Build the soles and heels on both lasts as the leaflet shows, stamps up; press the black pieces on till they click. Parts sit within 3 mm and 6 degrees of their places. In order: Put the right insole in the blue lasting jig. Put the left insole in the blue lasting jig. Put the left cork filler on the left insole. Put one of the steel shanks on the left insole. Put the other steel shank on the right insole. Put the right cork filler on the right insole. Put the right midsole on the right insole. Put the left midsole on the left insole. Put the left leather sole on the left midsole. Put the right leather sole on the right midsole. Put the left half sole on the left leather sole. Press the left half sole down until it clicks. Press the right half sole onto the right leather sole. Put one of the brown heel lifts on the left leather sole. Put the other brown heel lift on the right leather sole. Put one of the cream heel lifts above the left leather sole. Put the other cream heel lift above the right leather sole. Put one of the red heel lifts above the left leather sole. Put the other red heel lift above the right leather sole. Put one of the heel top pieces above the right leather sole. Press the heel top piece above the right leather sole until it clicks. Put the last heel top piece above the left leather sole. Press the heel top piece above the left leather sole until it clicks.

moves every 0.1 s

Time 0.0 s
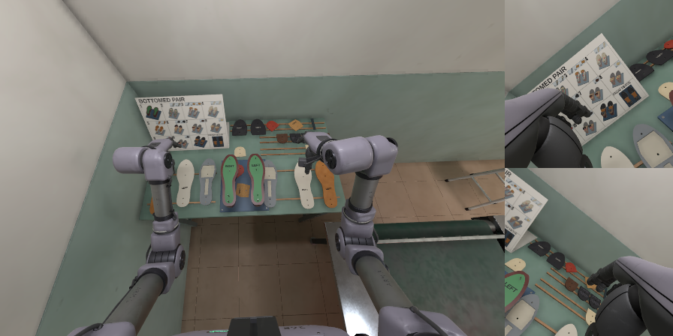C567 R545629319499600500496500600096t515488623i526605624m505606625r484606622l460602603e578640249 L422652327500600500504500400096t515512623i526395624m505394625r484394622l460398603e435646236

hold
R499500500
R498499501501500501500
R496498501502500503500
R493496502503499505500 L500500499
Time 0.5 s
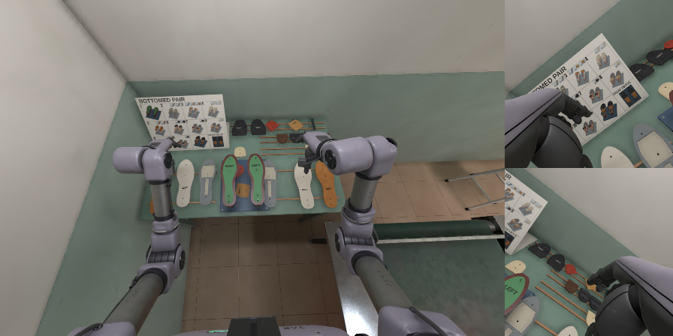C567 R544629319497600502496498600096t515488623i526605624m505606625r484606622l460602603e578640249 L422652328500600500504500400096t515512623i526395624m505394625r484394622l460398603e435646236

R490495502503499506500 L500500498
R487493503504499508500 L499500498
R484490503506499511500 L499500498
R482488503506499513500 L499500497
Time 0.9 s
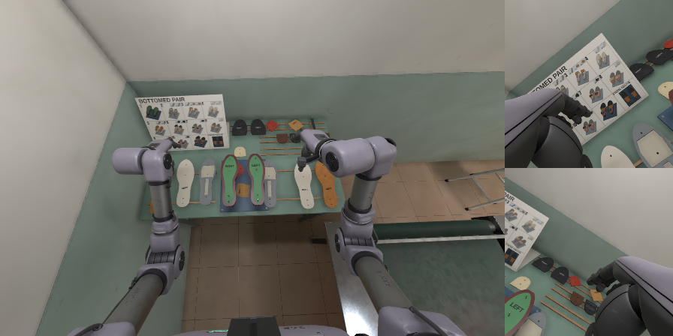C567 R539626321486599508495492599096t515488623i526605624m505606625r484606622l460602603e578640248 L421652327500600500504500400096t515512623i526395624m505394625r484394622l460398603e434646236

R479485502507499516500 L499500497
R476482502507499519500 L499500497
R474478500507498522500 L499500496
R472473498506498524500 L500500496
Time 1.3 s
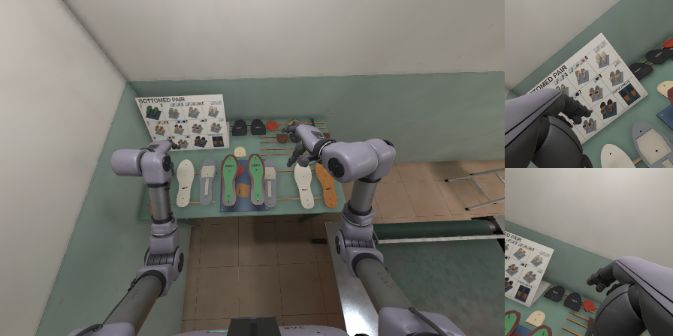C567 R528618322461590516496481598096t515488623i526605624m505606625r484606622l460602603e578641247 L421652325500600500504500400096t515512623i526395624m505394625r484394622l460398603e433646234

R472468495506498528500 L499499496500499500500
R472462492505497532500 L499499496
R475458489503496534500 L499500494
R479456487501496535500 L499500494
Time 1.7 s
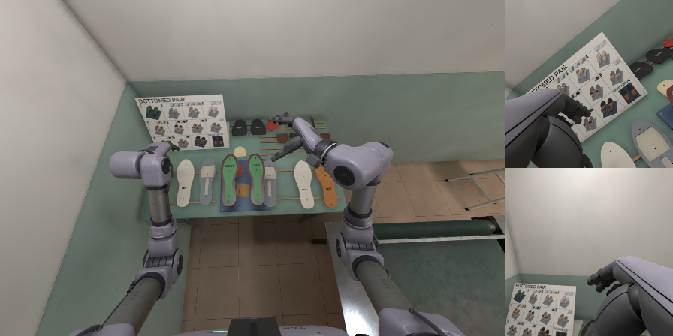C567 R515601319426564519502474596096t515488623i526605624m505606625r484606622l460602603e578642245 L421652323500600500505500400096t515512623i526395624m505394625r484394622l460398603e433647233

R484453485500495537500 L499499495
R490451483498494538500 L499499495
R497451483497494538500 L499500495
R503451483495493538500 L499500495
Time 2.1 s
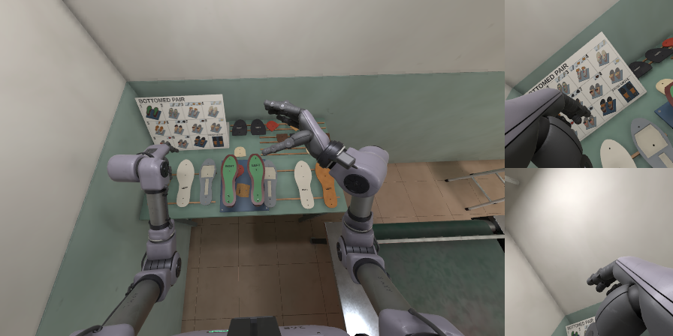C567 R509579311402517512508479597096t515488623i526605624m505606625r484606622l460602603e579643242 L420651321500600500505500400096t515512623i526395624m505394625r484394622l460398603e432647231

R509452483494492538500 L499500494
R516451484493491539500 L500499494
R522455486491490538500 L499499495
R528458488490489539500 L499499495
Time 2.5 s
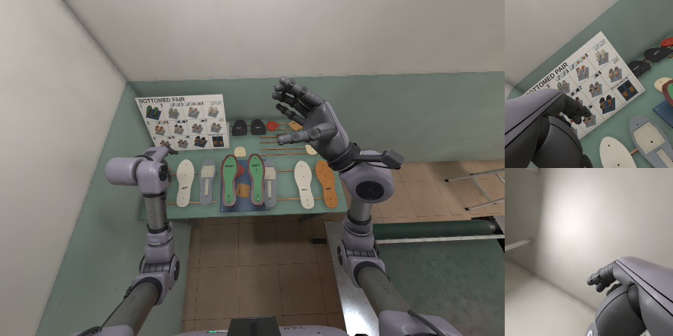C567 R516557304406465500503493600096t515488623i526605624m505606625r484606622l460602603e580644240 L420651319500600500505500400096t515512623i526395624m505394625r484394622l460398603e430648229

R534462490490488539500 L499499495
R538466493490488539500 L500500494
R543471496489488539500 L500500495
R547476499488487540500 L500499495
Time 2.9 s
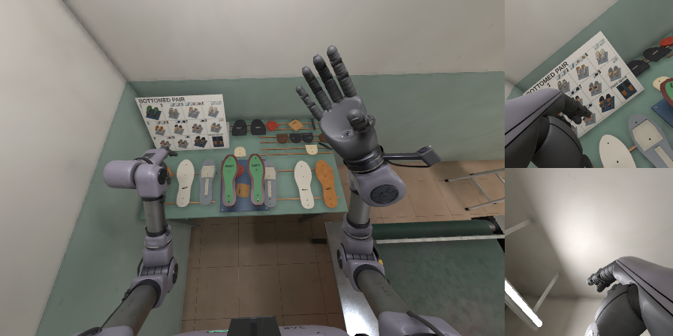C567 R533541301440420495486505599096t515488623i526605624m505606625r484606622l460602603e579645237 L420651317500600500505500400096t515512623i526395624m505394625r484394622l460398603e429648227

R549484503488486539500 L499499495
R551489506488485540500 L499499495
R551497509488486539500 L499499495
R552502512487486539500 L500499494
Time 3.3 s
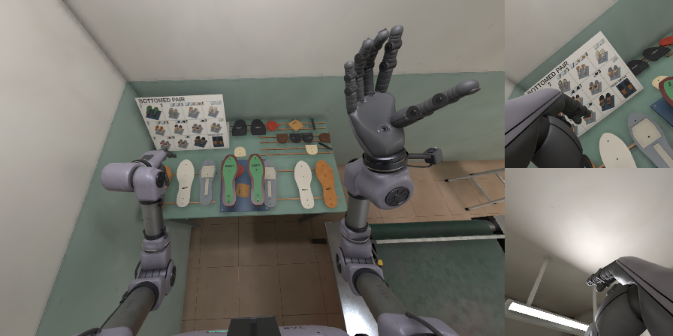C567 R553535303485401502464508593096t515488623i526605624m505606625r484606622l460602603e578646234 L419651315500600500505500400096t515512623i526395624m505394625r484394622l460398603e428648225

R550510515488486539500 L500500494
R550516517488486540500 L501500494
R545525519487487540500e502502493 L499499495
R544531520487487540500e506500492 L500499495
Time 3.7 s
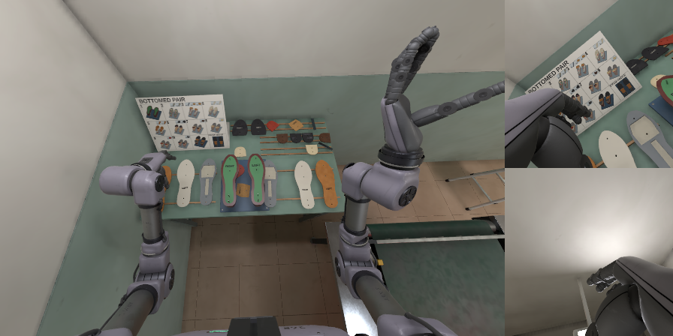C567 R578542311543413526442496581096t515488623i526605624m505606625r484606622l460602603e579647232 L419650312500600500505500400096t515512623i526395624m505394625r484394622l460398603e427649223

R539536520488488539500 L501499495
R534542520487489540500 L499499494
R529547519487490539500 L499499494
R525552518486490539500 L500499494
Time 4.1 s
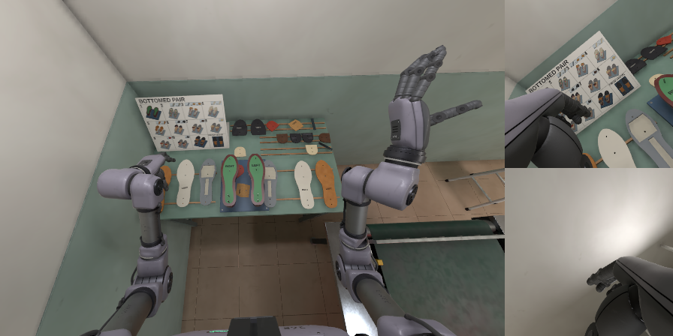C567 R594559320574453548437475574096t515488623i526605624m505606625r484606622l460602603e578648229 L419650310500600500505500400096t515512623i526395624m505394625r484394622l460398603e426649220

R519555517486492539500 L501499495
R512556514486493538500 L501499495
R506558511485494538500 L499499495
R502560507484495538500 L500499494
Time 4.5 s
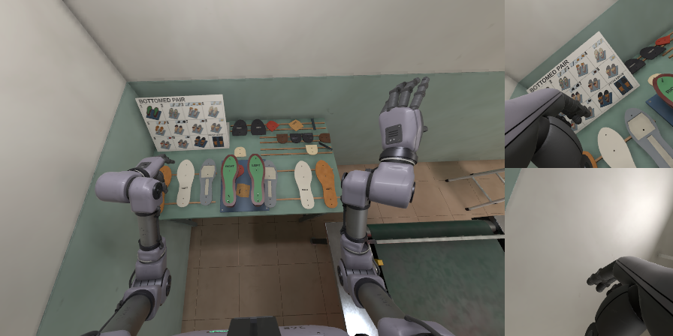C567 R600585327579509561448458574096t515488623i526605624m505606625r484606622l460602603e579648226 L419649307500600500505500400096t515512623i526395624m505394625r484394622l460398603e425649219

R496559503483497536500 L501499495
R490559500482498535500 L500499495
R486557496482499534500 L500499495
R483555491481500533500 L500499494
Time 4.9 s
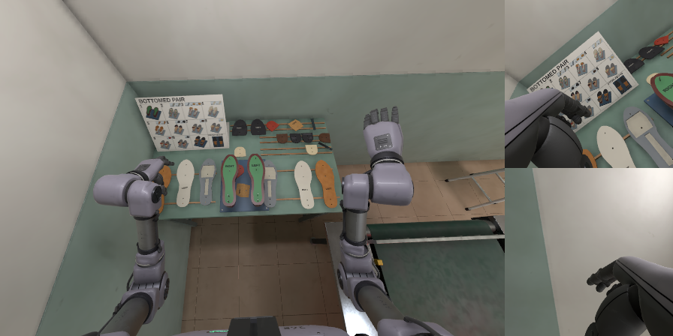C567 R596612327559559554468455584096t515488623i526605624m505606625r484606622l460602603e579649224 L420649305500600500505500400096t515512623i526395624m505394625r484394622l460398603e424649217

R481551487481501530500 L501499494
R481544485482502526500 L501499495
R480539483482502523500 L500499496
R481533483483502521500 L500499496500501500500
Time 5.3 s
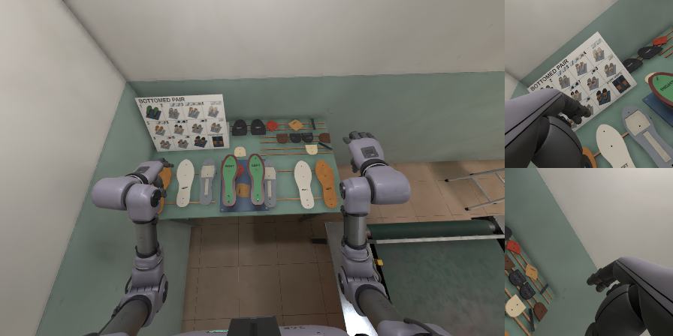C567 R587633320530589533485470594096t515488623i526605624m505606625r484606622l460602603e579649221 L420649303500600500505500400096t515512623i526395624m505394625r484394622l460398603e423649215

R483527483484502517500 L500499497
R485523483486502514500 L501499497
R486519485488502512500
R488516486489502510500 L500500497
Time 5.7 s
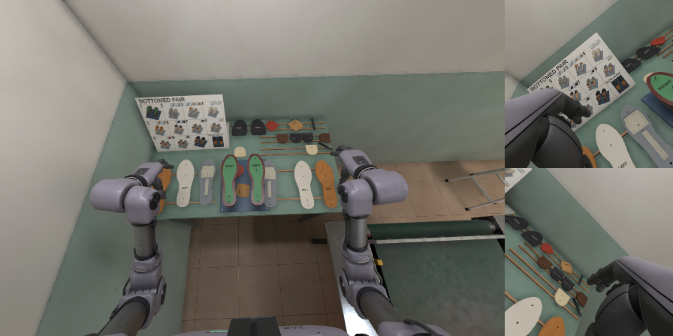C567 R579643312510599513493488599096t515488623i526605624m505606625r484606622l460602603e580649219 L420648302500600500504500400096t515512623i526395624m505394625r484394622l460398603e423649214

R491512489491502508500
R493508491493501506500 L500499498
R495506493495501504500
R496504495496501502500
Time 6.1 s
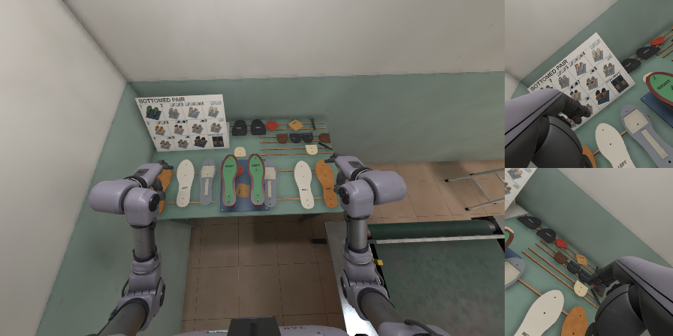C567 R576648308501600502496498600096t515488623i526605624m505606625r484606622l460602603e580649219 L420648301500600500504500400096t515512623i526395624m505394625r484394622l460398603e422649213

hold
hold
hold
hold
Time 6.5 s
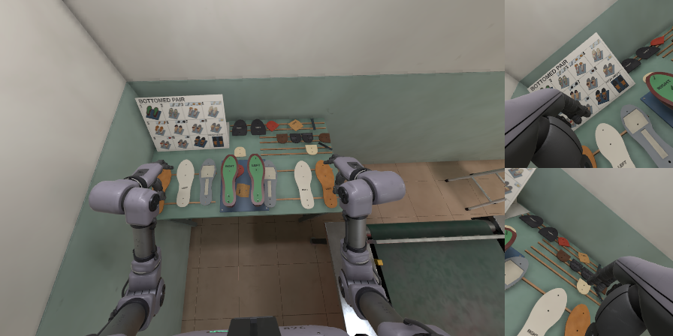C567 R575648307501600500496500600096t515488623i526605624m505606625r484606622l460602603e579649219 L420648301500600500504500400096t515512623i526395624m505394625r484394622l460398603e422649213

hold
B498499494
B492498480
B484496462
R501501498 B476495446
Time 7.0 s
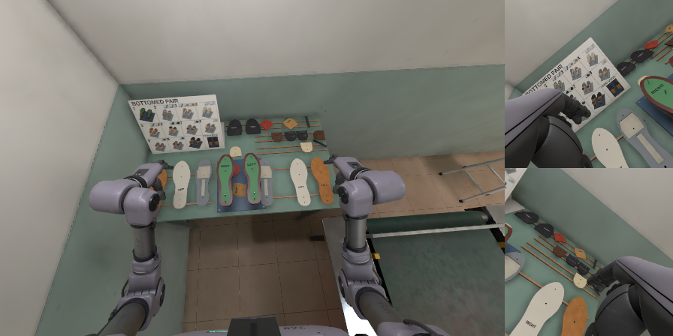C567 R575648307500600500496500600096t515488623i526605624m505606625r484606622l460602603e579649219 L420648301500600500504500400096t515512623i526395624m505394625r484394622l460398603e422649213

B473495438
B473495438
B477495446
B483496461
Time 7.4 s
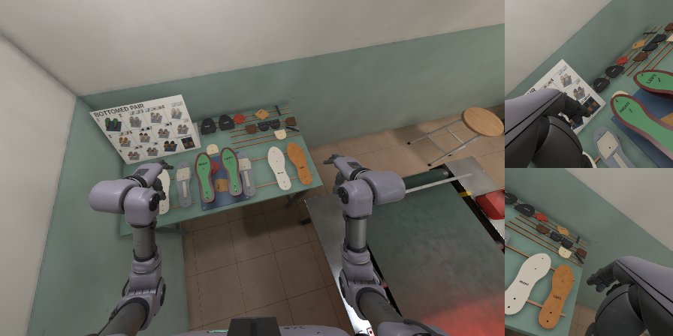C567 R575648307500600500496500600096t515488623i526605624m505606625r484606622l460602603e579649219 L420648301500600500504500400096t515512623i526395624m505394625r484394622l460398603e422649213

B491498479
hold
hold
hold
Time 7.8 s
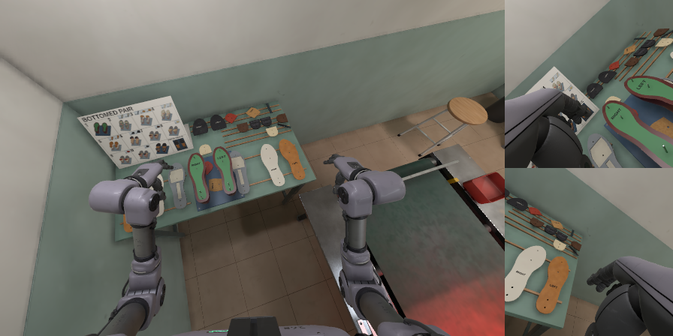C567 R575648307500600500496500600096t515488623i526605624m505606625r484606622l460602603e579649219 L420648301500600500504500400096t515512623i526395624m505394625r484394622l460398603e422649213

hold
hold
L500500500
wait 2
R500501500 L500501500
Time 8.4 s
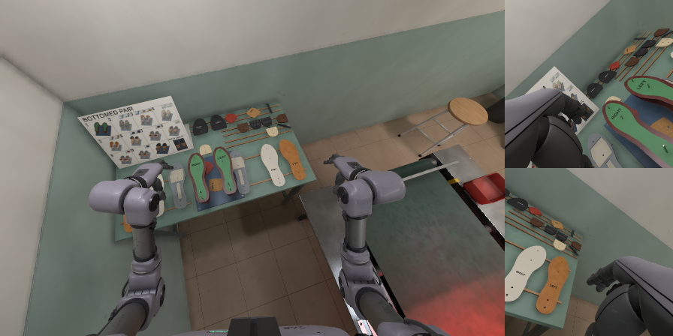C567 R575648307501600500496500600096t515488623i526605624m505606625r484606622l460602603e579649219 L420648301500600500504500400096t515512623i526395624m505394625r484394622l460398603e422649213

R500506500e500506500 L500506500e500506500
R500513500e500513500 L500513500e500513500
R500516500e500517501 L500516500e500517501
R500512500e500513501 L500512500e499513501
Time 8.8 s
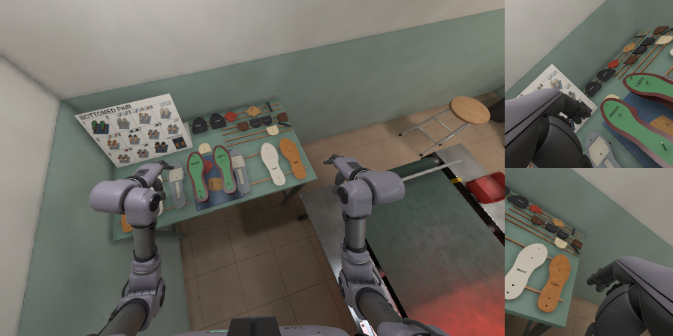C567 R575649307501600500496500600096t515488623i526605624m505606625r484606622l460602603e579649219 L420648301500600500504500400096t515512623i526395624m505394625r484394622l460398603e422649213

hold
hold
hold
hold
hold
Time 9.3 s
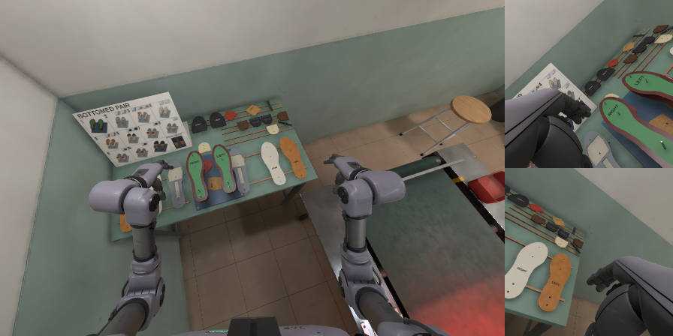C567 R575648307501600500496500600096t515488623i526605624m505606625r484606622l460602603e579649219 L420648301500600500504500400096t515512623i526395624m505394625r484394622l460398603e422649213

hold
Lr500504501
Lr502523499l503512505
Lr505557480l509542503
Lr504559455l513561479
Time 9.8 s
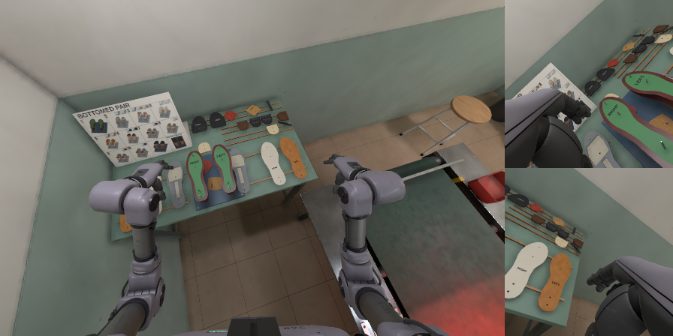C567 R575648307501600500496500600096t515488623i526605624m505606625r484606622l460602603e579649219 L420648301500600500504500400096t515512623i526395624m505394625r488438612l467428609e422649213

Lr502538450l509547455
Ll503520456
Lr500501489l500502477
Lr500500495l500500493
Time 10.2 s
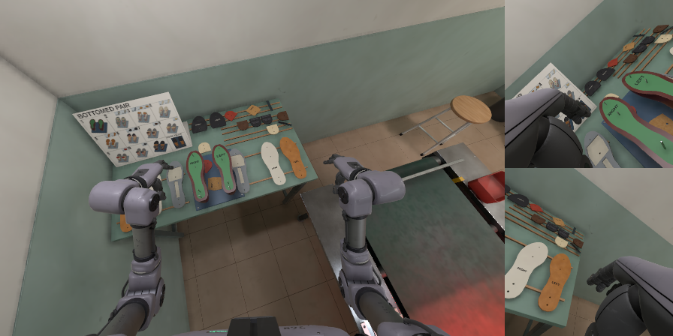C567 R575648307501600500496500600096t515488623i526605624m505606625r484606622l460602603e579649219 L420648301500600500504500400096t515512623i526395624m505394625r489461570l473462562e422649213

L499503501500502500500t500498501i500502501m500502500r500499496l500500497
L496511502500507500500t500494501i499505501m500506500
L493521503500514500500t500491501i499509501m500509500l500500499
L489532505500521500500t500490501i499510500m500511500
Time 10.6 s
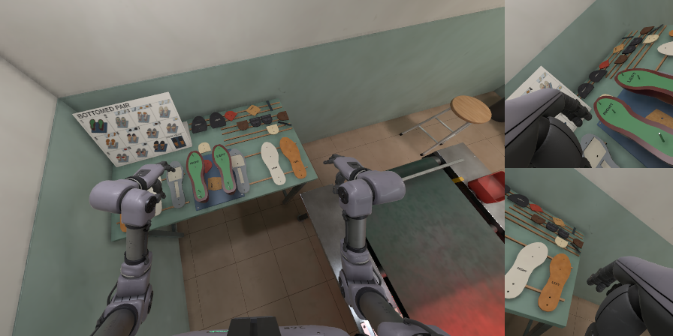C567 R575648307501600500496500600096t515488623i526605624m505606625r484606622l460602603e579649219 L418654302500600500489500401088t515505624i525403626m505401625r489460566l473462559e415647209

L486541507500527500500t500494500i499509500m500510500
L485545508500530499500t500495500i500504500m500505500
L485547508501531499500t500499500m500501500
L485546509501531499500t500481500i499509500m500509499r500500498l500500499
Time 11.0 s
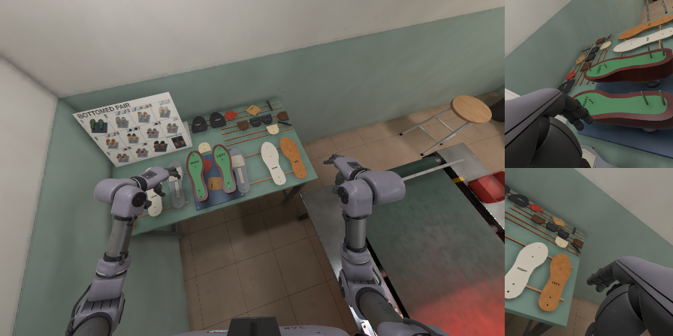C567 R575648307501600500496500600096t515488623i526605624m505606625r484606622l460602603e579649219 L412673305500600500449500414075t515499624i525409626m505408625r489460566l473462559e400640206

L485547509500531500500t500498500i500501500m500502500r500500499l500500501
L484547509500531500500m500499500r500500501l500500501
L485544508501530500500m500496501r500500501
L487539507501527500500
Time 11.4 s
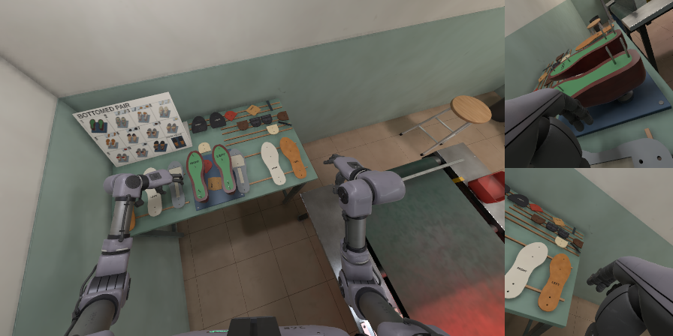C567 R575648307501600500496500600096t515488623i526605624m505606625r484606622l460602603e579649219 L405692309500600500417500444072t515496624i524410626m505409625r489460566l473462560e401639218

L490532506500522500500t500501500
L493523504500516501500l500500499
L495515502500510501500
L497508500500505501500
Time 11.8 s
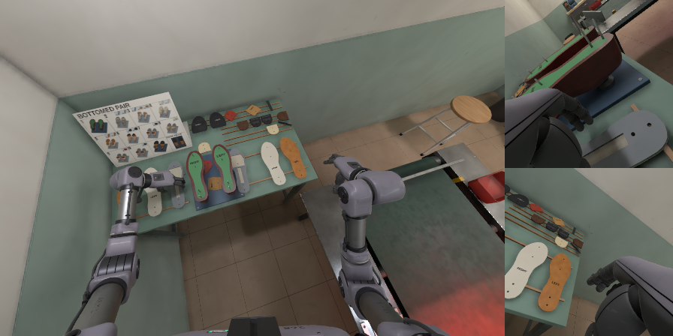C567 R575648307501600500496500600096t515488623i526605624m505606625r484606622l460602603e579649219 L403701311500600500407500462073t515497624i524410626m505409626r489460566l473462559e405638230

hold
hold
L500507501
L499514502
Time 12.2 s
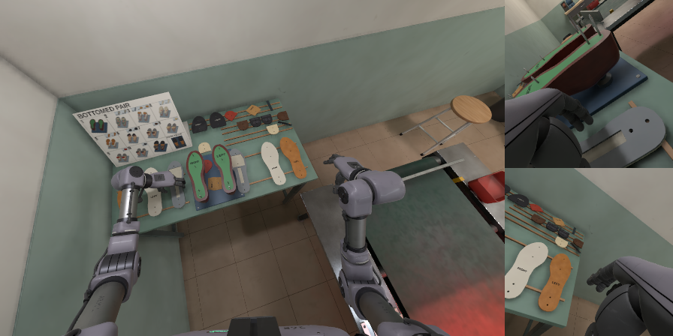C567 R575648307501600500496500600096t515488623i526605624m505606625r484606622l460602603e579649219 L403703311500600500407500463073t515497624i524410626m505409626r489460566l473462559e406638231

L500516502
L500513501
L500508499
hold
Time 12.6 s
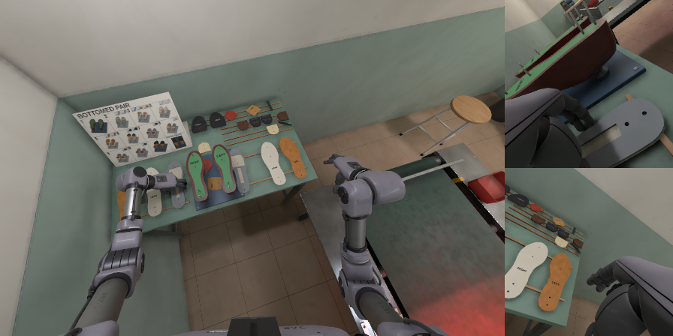C567 R575648307501600500496500600096t515488623i526605624m505606625r484606622l460602603e579649219 L403708311500600500407500463073t515497624i524410626m505409626r489460566l473462559e408638234

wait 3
Lt500499500i500501500m500501500
Lt500495500i500504500m500505500
hold
Lt500495500i500504500m500505500
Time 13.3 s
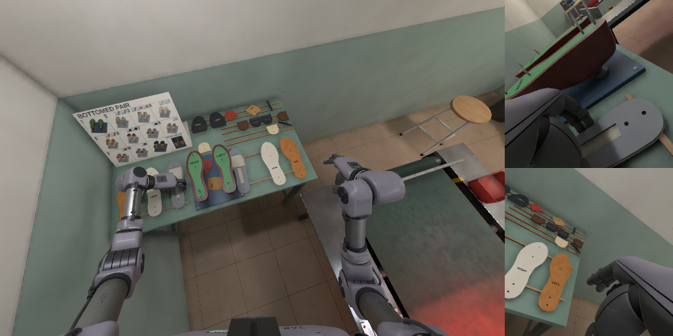C567 R575648307501600500496500600096t515488623i526605624m505606625r484606622l460602603e579649219 L403708311500600500407500463065t515493624i524413626m505414626r489460566l473462559e408638233

Lt500496500i500504500m500505500
Lt500496500i500504500m500505500
Lt500496500i500504500m500506500
Lt500501500i500504500m500500499
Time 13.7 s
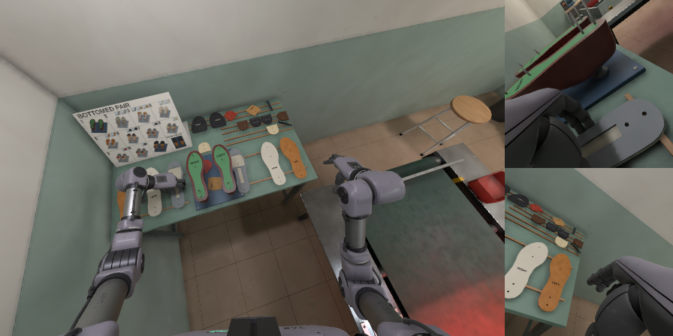C567 R575648307501600500496500600096t515488623i526605624m505606625r484606622l460602603e579649219 L403708311500600500407500463058t515491624i524418626m505418626r489460566l473462559e408638233

Li500505500
Li500505500
Lt501483499i500506499m500509499r500500499l500500499
Lt502464494i499514498m500517497r500500497l500500498
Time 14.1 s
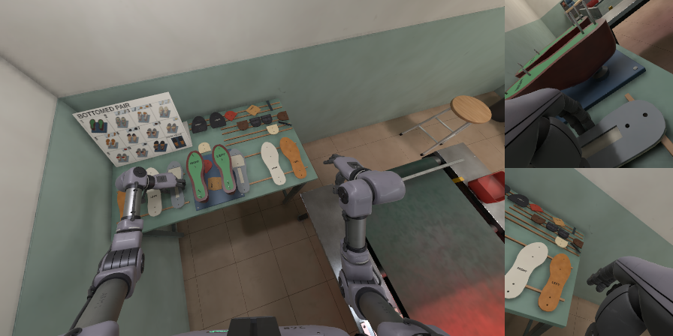C567 R575648307501600500496500600096t515488623i526605624m505606625r484606622l460602603e579649219 L403708311500600500407500463056t515490625i523420625m505419625r489460565l473462559e408638233

Lt504452486i498521496m500522494l500500497
Li498522496r500500497
Lt504454485i498524495m500524493r500500497l500500498
Ll500500498
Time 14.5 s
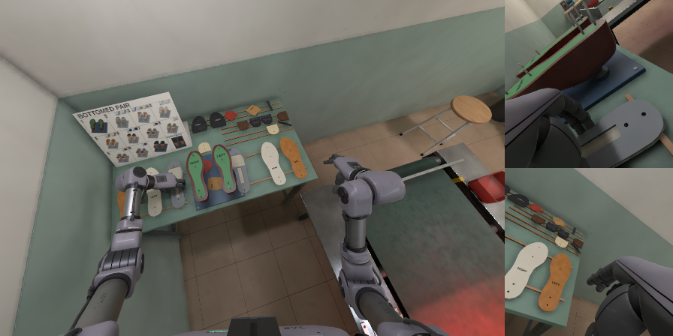C567 R575648307501600500496500600096t515488623i526605624m505606625r484606622l460602603e579649219 L403708311500600500407500463053t514488625i523420625m505419625r489460561l473462556e408638233

Lr500500497l500500498
L500499500
L500488500t505454485r500499497l500499498
L501473501
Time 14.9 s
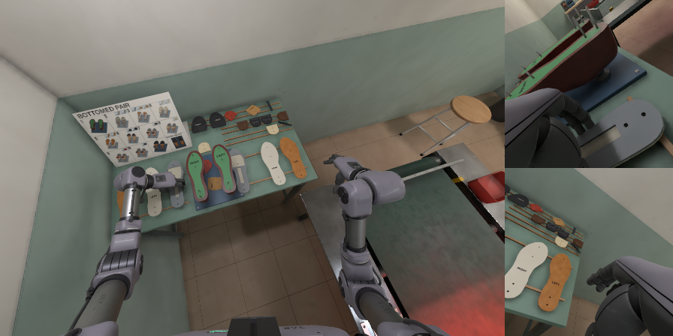C567 R575648307501600500496500600096t515488623i526605624m505606625r484606622l460602603e579649219 L403704311500600500407500463053t514488624i523420625m505419625r488459558l473462553e407638233

L502455501
L507444501501500500500r500499498l500499498
L519442501
L533446502501500500500
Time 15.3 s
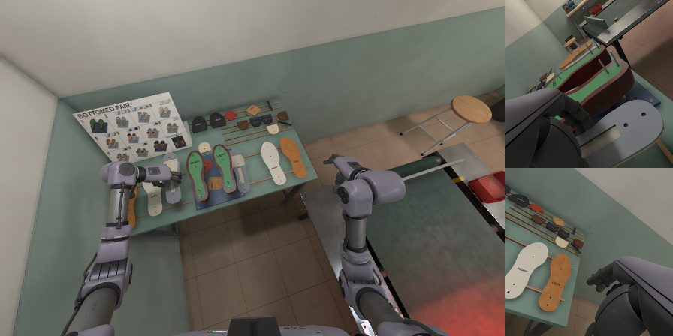C567 R575648307500600500496500600096t515488623i526605624m505606625r484606622l460602603e579649219 L408682311499600501407499463053t514488624i523420625m505419625r488458556l472461551e402637227

L546455504502500500500
L553464506503500500500
L554474506503500501500
L548483505502500501500t507455485r500499500l500499500
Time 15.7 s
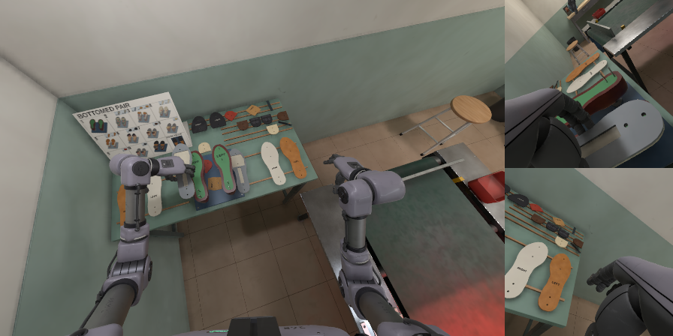C567 R575648307501600500496500600096t515488623i526605624m505606625r484606622l460602603e579649219 L429668314497600505407500463053t514488624i523420625m505419625r488458556l472461551e412642228

L534495503502501500500
L518505502
L507506501
hold
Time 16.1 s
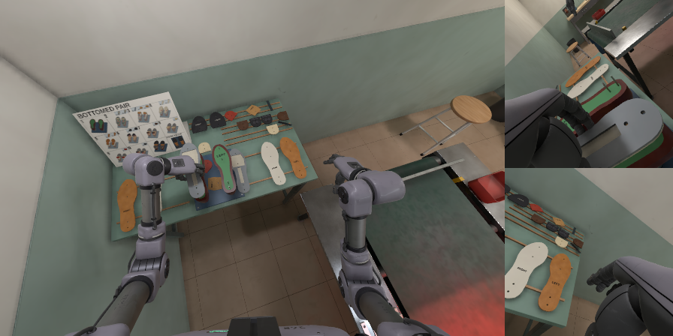C567 R575648307501600500496500600096t515488623i526605624m505606625r484606622l460602603e579649219 L436669315498600507407500464053t516488624i523420625m505419625r488457556l472460551e423646230

hold
hold
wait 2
L500506500497501498500
L499512500495502496500t503455486
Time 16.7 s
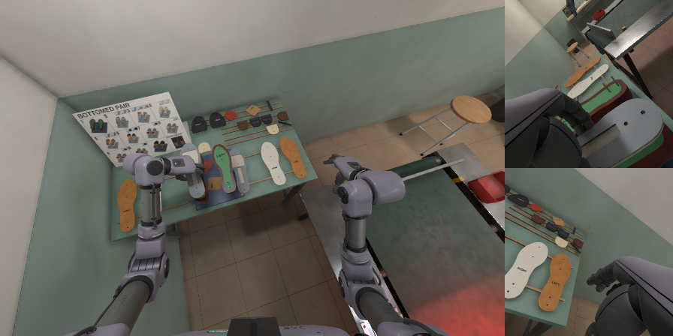C567 R575648307501600500496500600096t515488623i526605624m505606625r484606622l460602603e579649219 L436670314499600505407501464053t516488624i523420625m505419625r488457556l472460551e423645231

L499512501
L500510501499501499500
L501509500
L500509500
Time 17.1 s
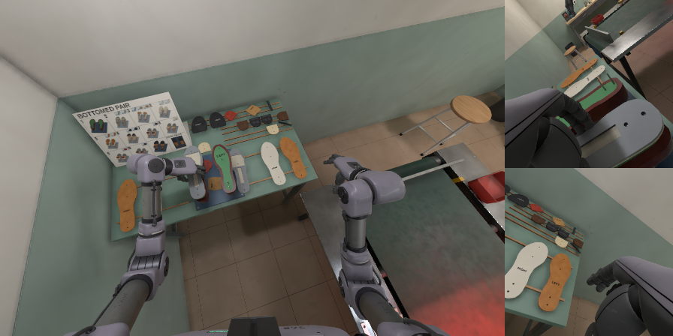C567 R575648307501600500496500600096t515488623i526605624m505606625r484606622l460602603e579649219 L436674315501600502406502466053t515488624i523420625m505419625r488457556l472460551e423645231

L499511500
L500512500
L500509500
L499505500500499500500
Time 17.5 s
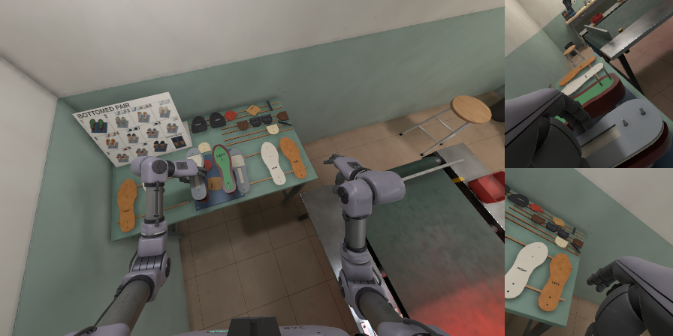C567 R575648307501600500496500600096t515488623i526605624m505606625r484606622l460602603e579649219 L436679315502600502406502466053t515488624i523420625m505419625r488457556l472460551e424646231

L499502500500500500500
L500502500500501500500
L501502500
L500504500
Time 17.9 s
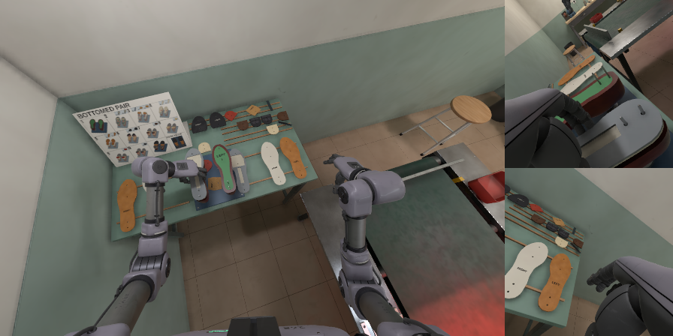C567 R575648307501600500496500600096t515488623i526605624m505606625r484606622l460602603e579649219 L436680315502600502406502466053t515488624i523420625m505419625r488457556l472460551e424646231

L500508500
L500511500
L500508500
hold
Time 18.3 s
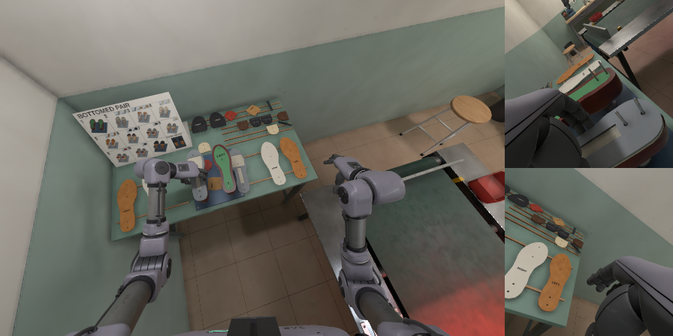C567 R575648307501600500496500600096t515488623i526605624m505606625r484606622l460602603e579649219 L436683315502600502406502466053t515488624i523420625m505419625r488457556l472460551e425646230

L500500500
hold
L500500500500500500500t503465492i499519497m500519495
Lt501488499i500506500m500507499
Lt500501500i500499500m500499500
hold
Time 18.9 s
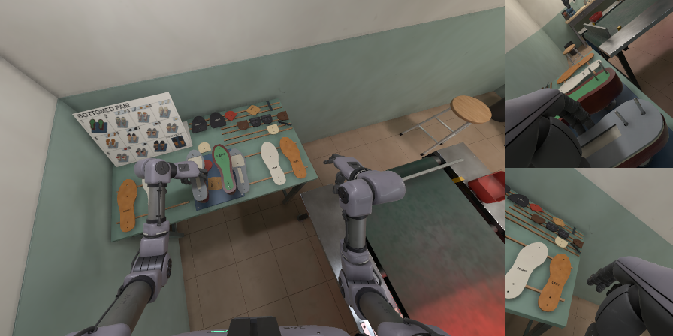C567 R575648307501600500496500600096t515488623i526605624m505606625r484606622l460602603e579649219 L436683315502600502406502466057t515490625i524419626m505418626r488457556l472460551e425646230

Li500499500m500499500
Lt500500499
Lt500502500i500497500m500498500
Lt500506500i501494500m500493500r500501503l500501502
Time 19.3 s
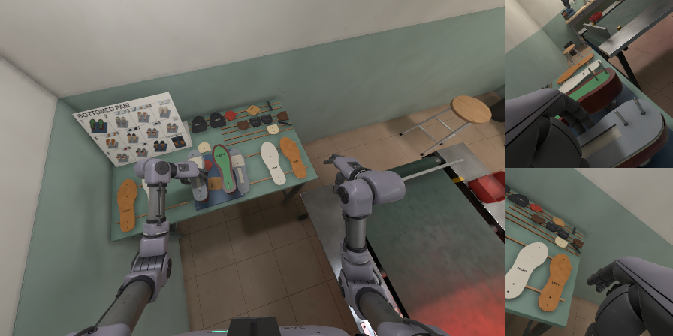C567 R575648307501600500496500600096t515488623i526605624m505606625r484606622l460602603e579649219 L436683315502600502406502466061t515492624i524416626m505416626r488457556l472460551e425646230

Lt500508500i501491500m500490500r500501505l500501504
Lt500505500r500501505l500501504
L500499500t500501500i500497500m500498500r500501505l500501505
L500495500i500501500m500501500r500501505l500501504
